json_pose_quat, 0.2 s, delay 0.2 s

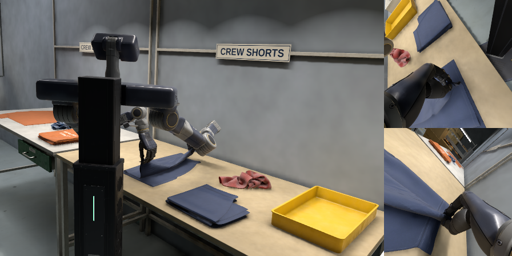R 664 -296 71, 24 15 -96, 52 81 26, 2, tips 16 30 124, 21 46 124, 5 46 125, -12 47 122, -28 49 110. L 288 -80 110, 20 26 -95, 49 81 32, 0, tips 17 -50 122, 22 -66 125, 5 -61 124, -12 -60 122, -28 -61 109. Base. Camera -1276 -415 612, 98 6 -20, 7 -100 6
{"right": {"position": [0.664, -0.296, 0.071], "rotation": [0.092, 0.285, 0.948, 0.109], "gripper": 0.002, "thumb": [0.016, 0.030, 0.124], "index": [0.021, 0.046, 0.124], "middle": [0.005, 0.046, 0.125], "ring": [-0.012, 0.047, 0.122], "little": [-0.028, 0.049, 0.110]}, "left": {"position": [0.288, -0.080, 0.110], "rotation": [0.060, 0.268, 0.949, 0.153], "gripper": 0.000, "thumb": [0.017, -0.050, 0.122], "index": [0.022, -0.066, 0.125], "middle": [0.005, -0.061, 0.124], "ring": [-0.012, -0.060, 0.122], "little": [-0.028, -0.061, 0.109]}, "base": [0.000, 0.000, 0.000]}

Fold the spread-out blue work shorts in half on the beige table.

{"right": {"position": [0.657, -0.305, 0.056], "rotation": [0.108, 0.301, 0.935, 0.154], "gripper": 0.000, "thumb": [0.020, 0.064, 0.108], "index": [0.018, 0.027, 0.115], "middle": [0.005, 0.038, 0.120]}, "left": {"position": [0.272, -0.098, 0.078], "rotation": [0.089, 0.287, 0.927, 0.224], "thumb": [0.020, -0.078, 0.105], "index": [0.021, -0.047, 0.119], "middle": [0.005, -0.053, 0.121]}}
